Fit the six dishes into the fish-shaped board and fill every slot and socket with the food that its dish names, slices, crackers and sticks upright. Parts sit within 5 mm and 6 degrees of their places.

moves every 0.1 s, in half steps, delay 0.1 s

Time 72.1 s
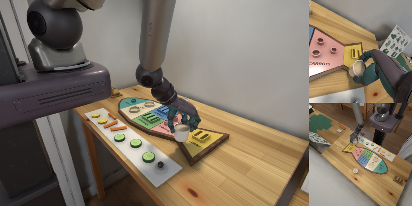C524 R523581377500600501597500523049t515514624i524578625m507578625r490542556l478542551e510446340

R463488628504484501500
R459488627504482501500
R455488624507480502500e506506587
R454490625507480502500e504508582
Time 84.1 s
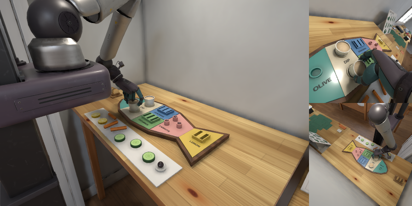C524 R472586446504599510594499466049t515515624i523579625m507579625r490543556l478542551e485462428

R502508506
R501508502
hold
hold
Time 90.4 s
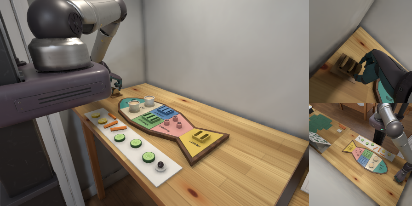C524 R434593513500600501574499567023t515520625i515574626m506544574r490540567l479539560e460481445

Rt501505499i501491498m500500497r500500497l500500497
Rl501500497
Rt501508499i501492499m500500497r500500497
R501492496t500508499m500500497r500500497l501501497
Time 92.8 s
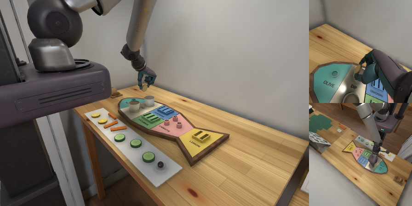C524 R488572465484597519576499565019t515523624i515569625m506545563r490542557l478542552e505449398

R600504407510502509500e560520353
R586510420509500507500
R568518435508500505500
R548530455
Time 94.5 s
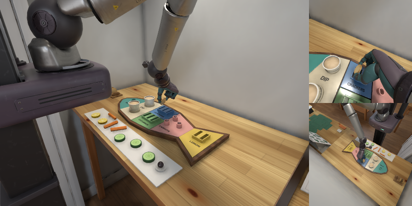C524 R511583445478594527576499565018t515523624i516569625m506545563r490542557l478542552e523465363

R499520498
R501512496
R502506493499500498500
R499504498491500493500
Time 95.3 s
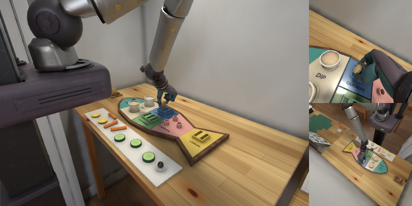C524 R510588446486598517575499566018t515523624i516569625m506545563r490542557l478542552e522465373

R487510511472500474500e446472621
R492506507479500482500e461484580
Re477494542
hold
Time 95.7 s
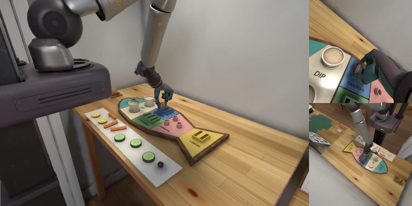C524 R509590448499600502575499566018t516523624i516569625m506545563r490542557l478542552e514459393

hold
hold
Rt500506499i500493499
Rt500502500i500498500
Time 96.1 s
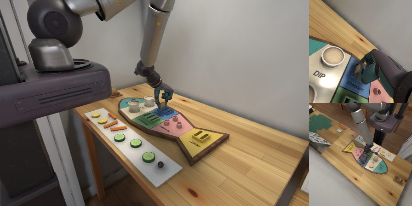C524 R509590447500600501575500566018t516523624i516569625m506545563r490542557l478542552e513459395

R499496498t500499500i500501500
R499492498t500497500i501503500
R499488498t500495500i500505500
R497480499t500499500i500502500m500499503r500500502l500499502
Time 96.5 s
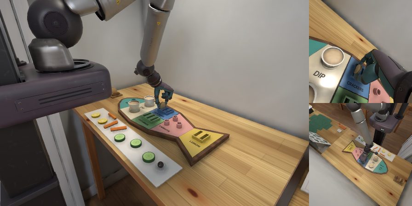C524 R509589447500600501575500566022t515521624i516572626m506545563r490542557l478542552e512458395

R489462506t500493500i500507500m500499505r500498503l500500502
R478444516503500501500t500491500i500511500m500500506r501497504l500500503
R451442541505500502500t500491500m500500506r501497504l500500503
R425454563506500504500m500500506l501498505
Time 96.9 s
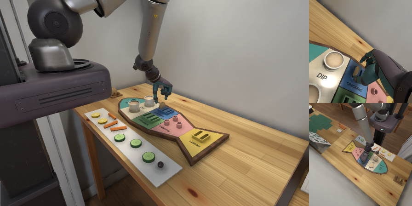C524 R507582449499600502575499566035t515513624i515581626m506544569r490540560l478541554e509453395

R404474581506500506500r500500502e460494559
R398488588506500506500r500501502l500500502e464512566
R396496588507498508500m500500501l500500501
R398498588509498507500r500500502
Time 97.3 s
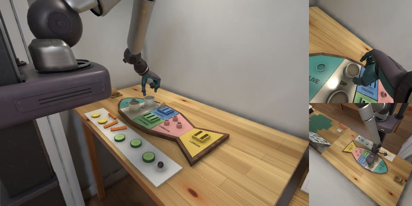C524 R491578464496600506575499566040t515509624i515584626m506544574r491539564l478540558e502450403

R396498588509498507500r499500502
R398498588508500505500r499501501l500499501e459532570
R396498588508500505500r500501501
R398498588508500505500
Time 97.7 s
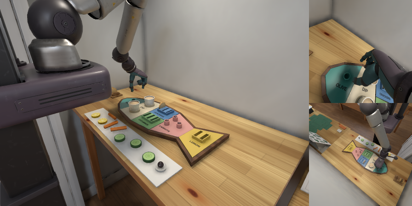C524 R473578480492599510575499566040t515509624i515584626m506544574r490540565l478539559e495454416

R396500588507498508500
R398498588507498508500
R398498588509498507500e448542555
R397498586509500507500e445546554
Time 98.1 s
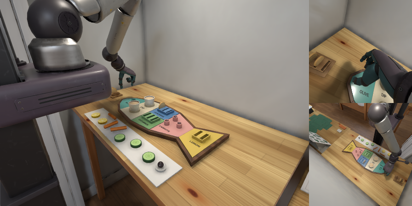C524 R455578496488598514574500567040t515509624i515584626m506544574r490540566l478539560e486460427

R399500585508500505500e441550553
R402502582508500505500e439550549
R417508570506500506500
R437514555506500504500
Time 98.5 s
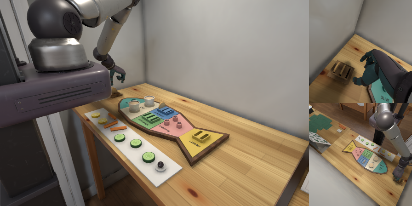C524 R437578511484597519574499567040t515509624i515584626m506544574r490540566l478539560e476468436

R459524534
R475532520
R488526508503500501500
hold
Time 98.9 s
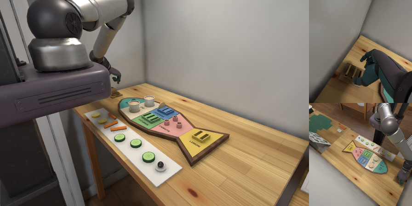C524 R430583518483596520574499567040t515509624i515584626m506544574r490540566l478539560e469475441

R499502498
hold
hold
R501514496500498500500
R501530496
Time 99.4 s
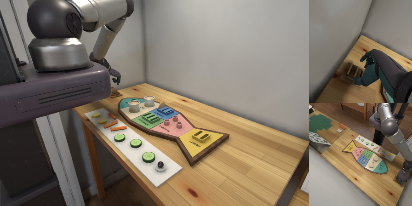C524 R429584518482596521574499567040t515509624i515584626m506544574r490540566l478539560e468477441

R501540496
R499540496t500503500i500497500
R499530496t500505500r500500499l501500499
R499518496i500497500r499500500l501500500
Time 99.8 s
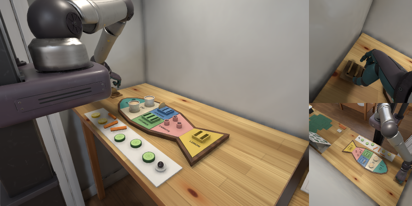C524 R429590518482596520574500567039t515510624i515584626m506544574r490540566l478539560e468481442

R499508496t500511500i500489500
Rt500511500i500488500r500500501
R501500497t500510500i500489500
Rt500502500i500496499r500500499
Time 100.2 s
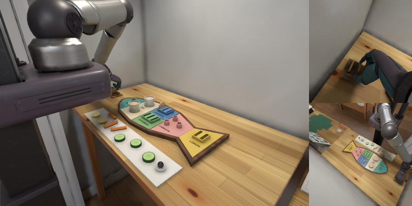C524 R429593518482596520574500567024t515519624i515574626m506544574r490540566l479539560e467483443

Rt500505499i501492498m500500497r500500497l500500498
Rl501500497
Rt500509498i500492498m500500497r500500497
Rm500500497r500500497l501500497
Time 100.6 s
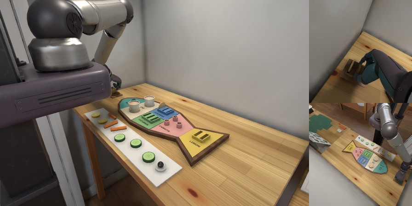C524 R429593518482596520574500567023t515520624i516572625m506544572r490540564l479539558e467483443

R499492496m500500497r500500497
R499484496i501493499m500500497r500500497l500500497
R499474498
R499468498m500500497r500501498l500501498
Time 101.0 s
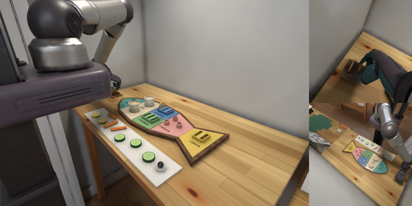C524 R429592518482596520574500567021t515521624i515571625m506544568r490540560l479539555e467482443

R501452497
R504436492501500502500
R522418477i501493499m500501498r499501498l500501499
R543414459503500503500e552424456
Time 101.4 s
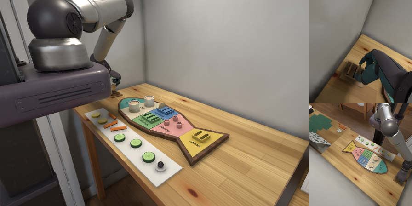C524 R429585518482596521574500567020t515522624i515571625m506544565r491540559l479540553e469477441

R567430438504500505500e571430445
R582456422506500506500t501507499i501493499r500502499l500501499
R593480411507500508500
R595492409507502508500
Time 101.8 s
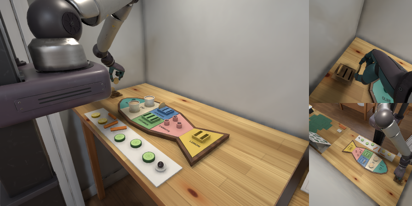C524 R439573509479595523574500567020t515522624i515570625m506545564r490541557l478541552e479464433

R597498408507502508500e587480424
R597500408509502507500
R597500408509500507500
R597500408509500507500
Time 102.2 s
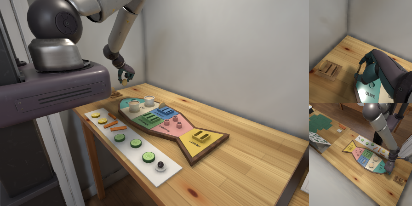C524 R456572494475593528575500567020t515522624i515570625m506545564r490543557l478541551e494460420

R597500408507502508500e583500394
R597500408507502508500e581506384
R597500408507502508500
R597500408508500505500
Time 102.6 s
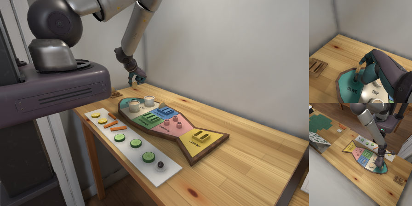C524 R473572478471590532575500566020t515522624i515570625m506545564r490543557l478541551e509459401

R597500408508500505500
R595500409509502507500
R595500409509502507500e538524340
R595500409509502507500e526530331
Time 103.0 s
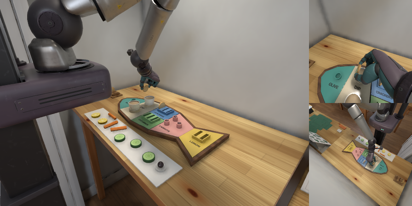C524 R490572463468587537575500566020t515522624i515570625m506545564r490543557l478541551e520461378

R595502410509500507500
R590506414506500506500
R574514429506500506500
R555522446
